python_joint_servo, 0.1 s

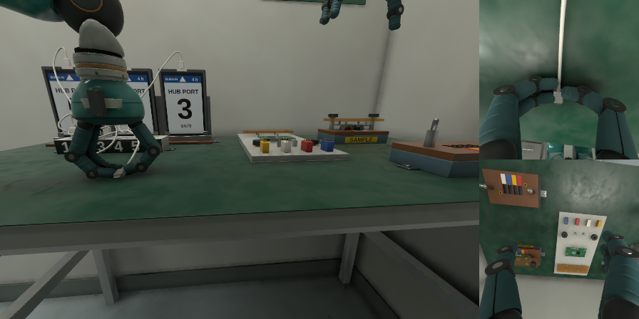R joints 159 85 -103 85 -63 108 122, 505 -339 273, 0 0 -100, 0 100 0, 126, tips 0 -75 146, 12 74 147, -12 74 147. L joints 125 59 -92 108 -83 76 -15, 498 100 -3, 4 0 -100, 0 -100 0, 4, tips 0 11 127, 12 -9 129, -12 -12 128. Torso joints 333. Base. Camera 179 -22 102, 94 -23 -26, -24 -97 0
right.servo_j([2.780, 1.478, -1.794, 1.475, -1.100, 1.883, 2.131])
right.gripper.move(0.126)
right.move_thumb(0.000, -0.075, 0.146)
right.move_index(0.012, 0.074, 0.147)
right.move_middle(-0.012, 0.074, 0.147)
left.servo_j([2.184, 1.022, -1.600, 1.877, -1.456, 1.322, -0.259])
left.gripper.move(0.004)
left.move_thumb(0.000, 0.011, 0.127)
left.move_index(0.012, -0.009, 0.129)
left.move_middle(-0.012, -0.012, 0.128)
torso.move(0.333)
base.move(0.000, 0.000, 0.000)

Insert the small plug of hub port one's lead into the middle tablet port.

right.servo_j([2.781, 1.479, -1.794, 1.476, -1.100, 1.883, 2.131])
left.servo_j([2.193, 1.027, -1.592, 1.880, -1.446, 1.332, -0.259])
left.gripper.move(0.000)
left.move_thumb(0.000, -0.008, 0.112)
left.move_index(0.012, 0.009, 0.118)
left.move_middle(-0.012, 0.006, 0.118)
